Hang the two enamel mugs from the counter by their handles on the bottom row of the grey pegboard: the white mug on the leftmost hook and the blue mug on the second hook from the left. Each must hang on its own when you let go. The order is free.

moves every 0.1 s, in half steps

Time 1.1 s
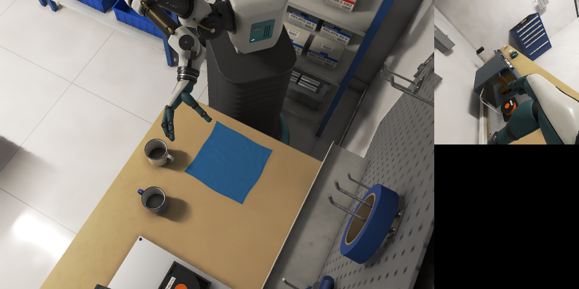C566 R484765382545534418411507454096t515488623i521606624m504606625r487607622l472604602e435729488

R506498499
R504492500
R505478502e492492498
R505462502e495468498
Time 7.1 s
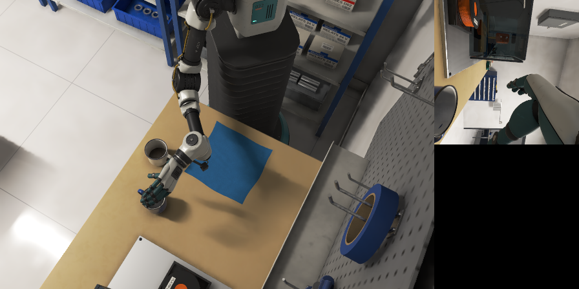C566 R448838357414548483503472404096t515488623i521606624m504606625r487607622l472604602e475835466

R548554501526508489500
R551542498525504491500
R551534498523502492500
R548524497520500494500
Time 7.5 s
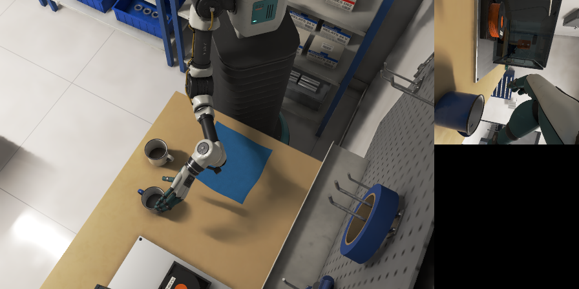C566 R458848357417555495499489401096t515488623i521606624m504606625r487607622l472604602e487835461

R542518498516500496500
R536514499514500497500
R531508499510498497500
R522502499506498499500
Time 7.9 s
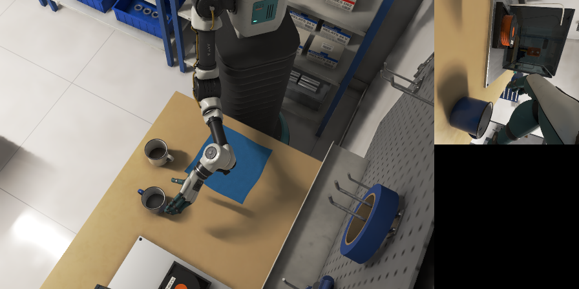C566 R465851356418557500499498400096t515488623i521606624m504606625r487607622l472604602e495834458

R513500502504498500500
R505498502
hold
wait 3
R502494504
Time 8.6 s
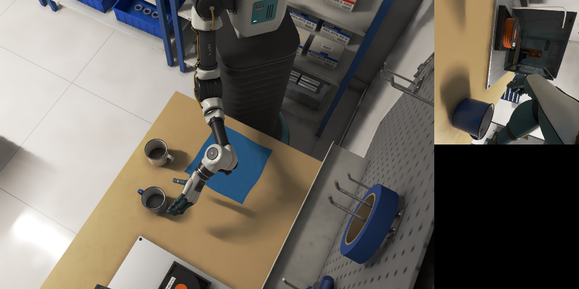C566 R467851356418557500500500400096t515488623i521606624m504606625r487607622l472604602e496834457

R501492506
hold
hold
hold
R496502502
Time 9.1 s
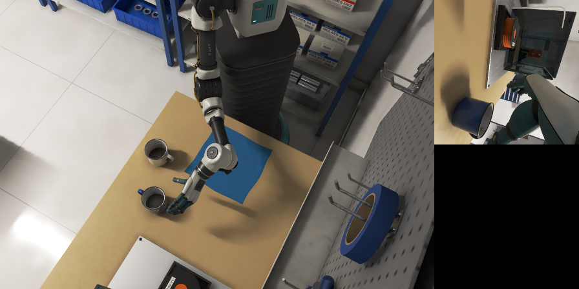C566 R467851356418557500500500400096t515488623i521606624m504606625r487607622l472604602e496834457

R490512503
R478526505
R467538506
R463544506
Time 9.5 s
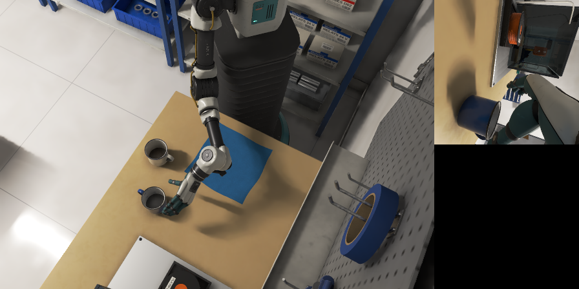C566 R461858357418557500500500400096t515488623i521606624m504606625r487607622l472604602e492835459

R460544505
R462536505
R463528504
R465524503
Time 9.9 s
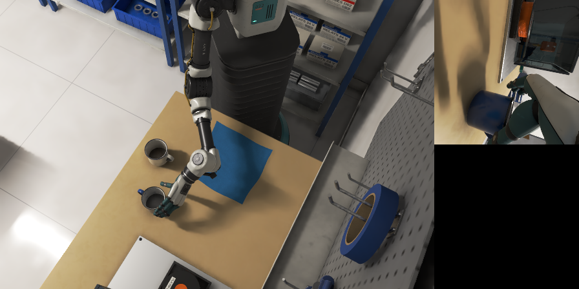C566 R452867357418557500500500400096t515488623i521606624m504606625r487607622l472604602e486835460

R465522503
R474516502
R483508502
hold
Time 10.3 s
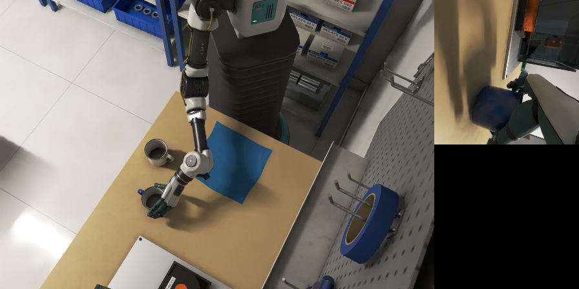C566 R447870357418557500500500400096t515488623i521606624m504606625r487607622l472604602e483834460

R501498502
Rt500505501i500495501m500494500r500494500l500496502
Rt500512501i500488501m500488500r500488500l500491505
R501496502t500512501i500486501m500488500r500488500
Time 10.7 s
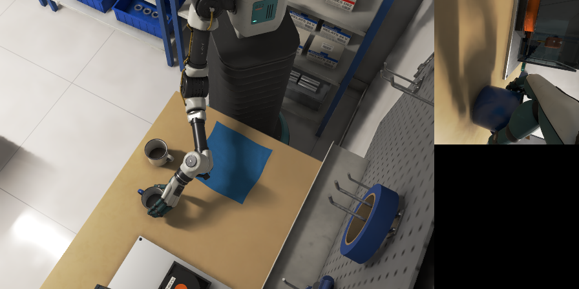C566 R447870357418557500500500400085t515497624i521596626m504597625r488598622l472598606e483834460

Rt500512500i500489500m500488500r500488500l501494503
Rt500504500i500499500m500499500r500494500l501495502
Rt500516501i500494501m500499500
Rt501530500i499487501m500496500r500497500
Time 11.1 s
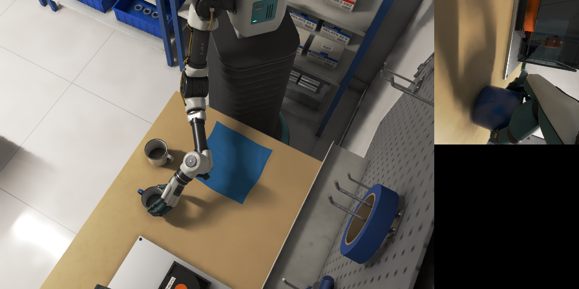C566 R447871357418557500500500400076t515502625i521593626m504593625r487592622l473592608e483834460

Rt502536497i499482500m500492499r500495500
Rt502533497
Rt501534496i500479500m500489500l500498501
Rm500490500
hold
R499498503
hold
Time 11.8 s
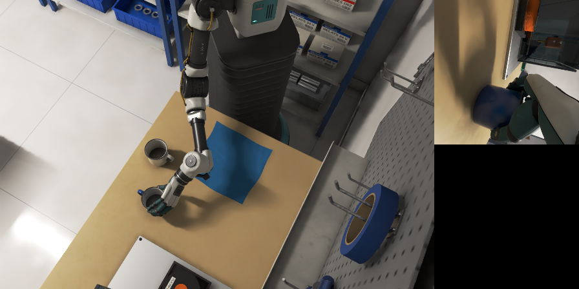C566 R447870357418557500500500400074t515503625i521593626m504593625r487592621l473590609e483834460

hold
hold
R504488503
R505476502
R508456498500500500500
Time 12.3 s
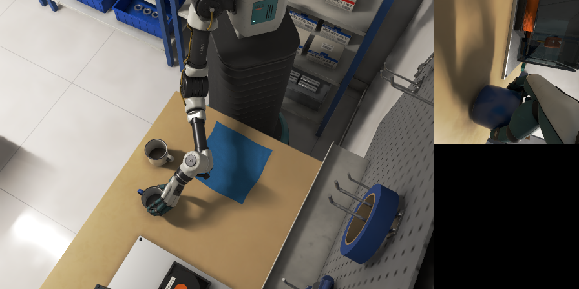C566 R447869357418557500500500400074t516503625i521593626m504592625r487592621l473590609e482834460

R513440491502498499500
R525426475509490500500
R538424461516484500500
R549422451519478501500
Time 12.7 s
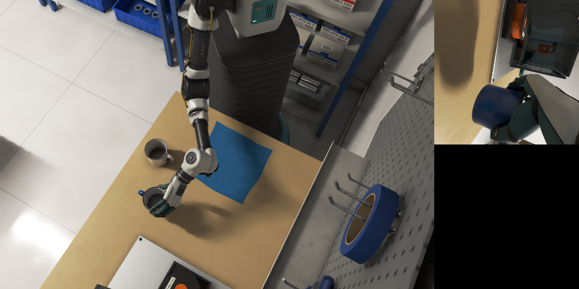C566 R452855352418558499506507400074t516503625i521593626m504592625r487592621l473590609e485832455

R552422449521472500500
R552420449519470501500
R553422454514468501500
R551422459513468502500t499534496m501490499r501494500
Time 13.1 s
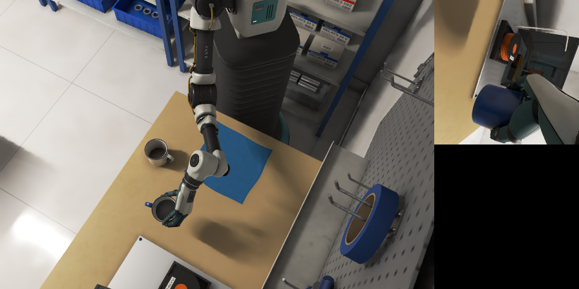C566 R463840340419558489528520406074t516503625i521593626m504592625r487592621l473590609e492824443

R547420461511466503500
R548420463509466504500
R548422467507466505500
R549420469506466506500
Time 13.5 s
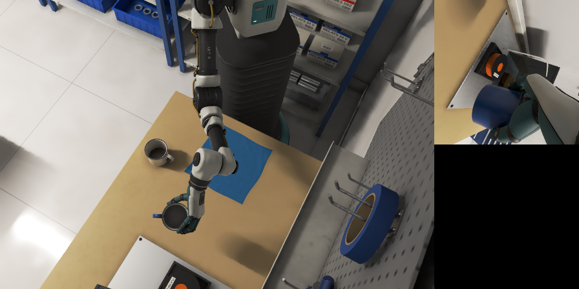C566 R473823331422557473549528418074t516503625i521593626m504592625r488592621l473590609e497816435

R547420473504466507500
R546418476502464508500
R547418477500464509500
R546418480498466508500
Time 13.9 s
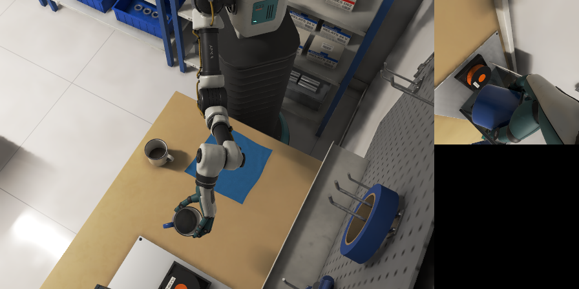C566 R483806324429553454567534434074t516503625i521593626m504592625r488592621l473590609e501808428

R545420483498466508500
R543420486497466511500
R544418488495468512500
R544418490492468511500
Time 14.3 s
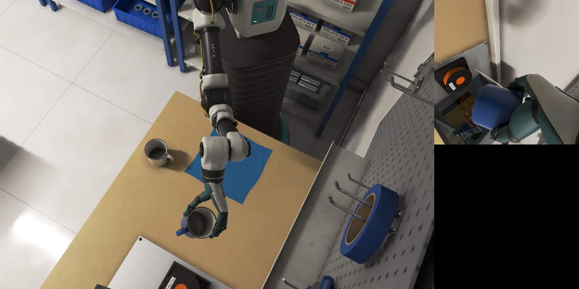C566 R493789319439546436579538452074t516503625i521593626m504592625r488592621l473590609e505799423

R544418493492468511500
R541418496490468512500
R542418498490468512500
R541418501489468513500
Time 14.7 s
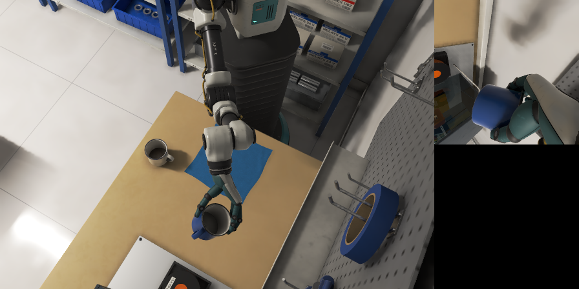C566 R503772316452537420585543469074t516503625i521593626m504592625r488592621l473590609e508791420

R541416501487468514500
R540420506487470514500
R540420508485472515500
R540418511485472515500
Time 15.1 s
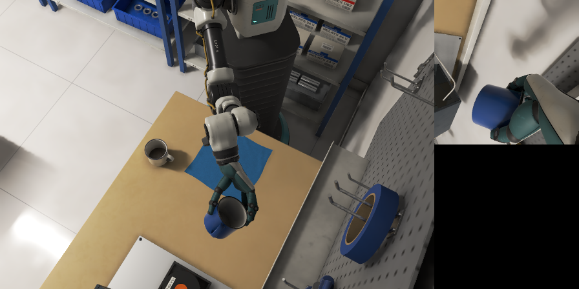C566 R512755316469524408585550484074t516503625i521593626m504592625r488592621l473590609e510783418

R539418513485472515500
R538418516482472514500
R538420516481472515500
R537422519481472515500
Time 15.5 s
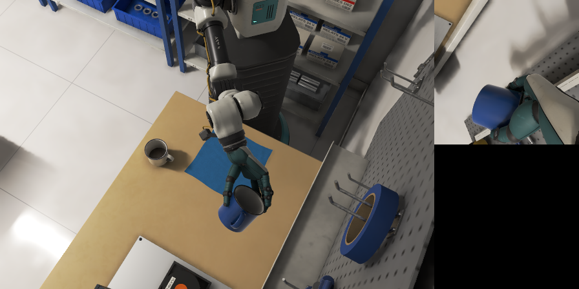C566 R521738318487510401581558495074t516503625i521593626m504592625r488592621l473590609e513775416

R536422521481474515500
R535422527481476515500
R536422529479476516500
R534424530479476516500t498534496
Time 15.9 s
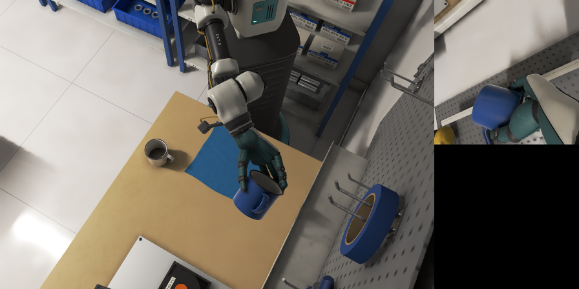C566 R529721322506495400574567501074t516503625i521593626m504592625r488592621l473590609e514767416

R535424531479476516500
R536424533477476517500
R539424531476478515500
R544424524480480513500
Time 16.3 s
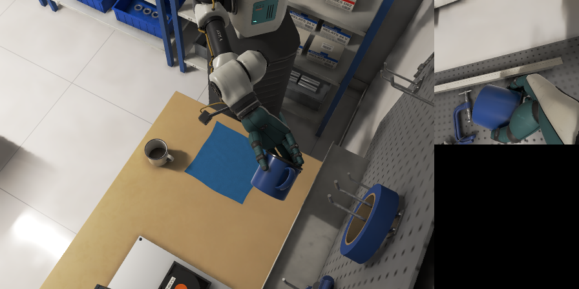C566 R537705328524481405565576501074t515503625i521592626m504592625r488592621l473590609e516759416

R550428514483484511500
R555440500489490506500
R551458489
R537472489498500501500
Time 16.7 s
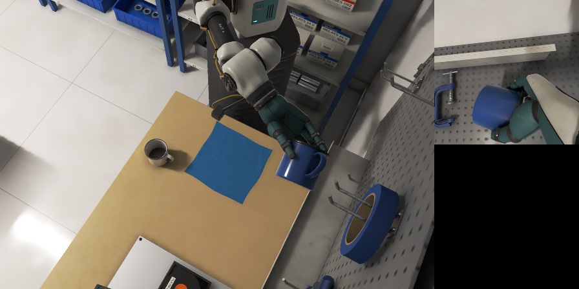C566 R548692328533475409561579501074t514503625i521592626m504592625r488592621l473590609e521746418

R520482494
R509492500
hold
hold
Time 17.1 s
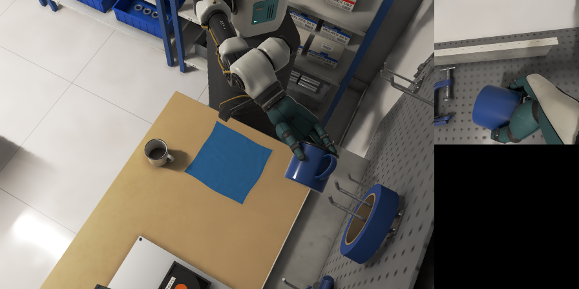C566 R551691327533475409561579500074t514503625i521592626m504592625r488592621l473590609e522743419

Rt500534496
hold
hold
hold
R503496505
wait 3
R512496501t501534496m499490500
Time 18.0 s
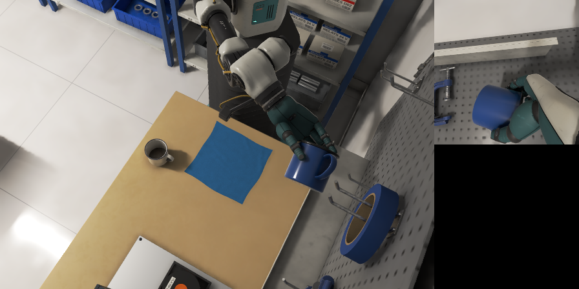C566 R551691327533475409561579500074t515503625i521592626m504592625r488592621l473590609e522743419

R520496496
R530498493497500499500
R536502490497502499500
R536506492
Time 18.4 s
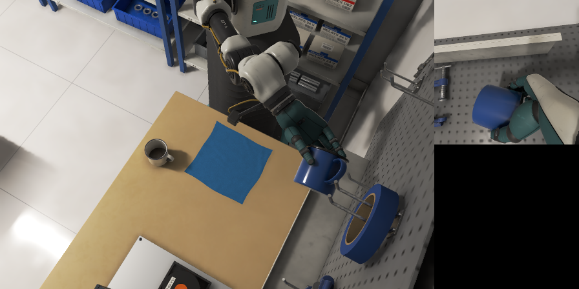C566 R557691324532474409561579499074t515504625i521593626m503593626r488592621l473590609e525741421

R532506497
R524508499499500498500
R520508499498500496500
R517510498498500492500
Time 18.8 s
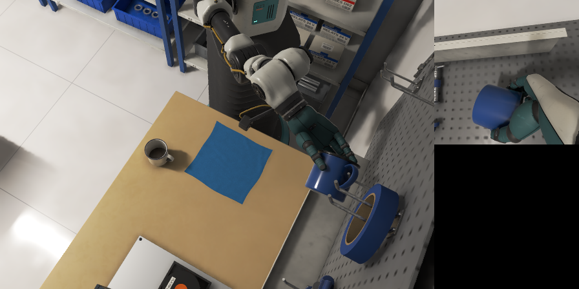C566 R562694323531473409562578498074t515504625i521593626m503593626r488592621l473590609e527742422

R517512498498500488500
R514516497498500483500
R514516497497502481500
R512514498498502483500
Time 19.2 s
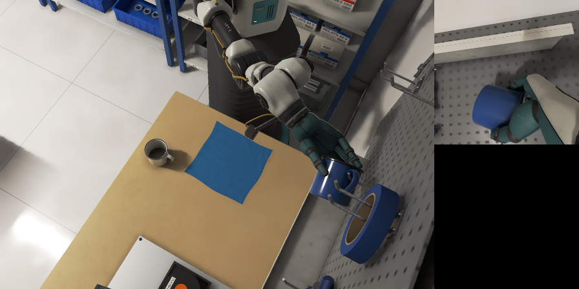C566 R565698321527468409571570497074t515504625i521593626m503592626r488592621l473590609e529749421

R509510500498500488500
R505504502498500492500
hold
R503498505
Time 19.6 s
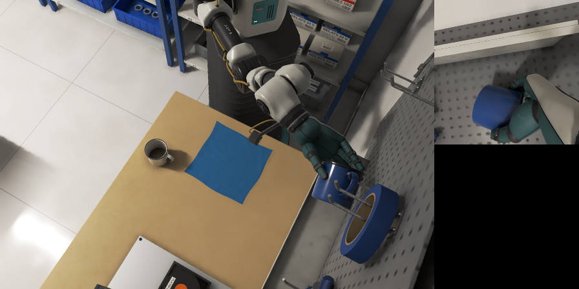C566 R566699320525465409576565496074t515503625i521592626m503592626r488592621l473590609e529753421

hold
Rt500525498i500485500m501493499r500495501
Rt500509500i500495500m500498500r500498500
Rt500499500i500501500m500501500r500501500l500501500
Rt500498500i500504500m500504500r500504500l500503499
Rt500496500i500505500m500505500r500506500l500505498
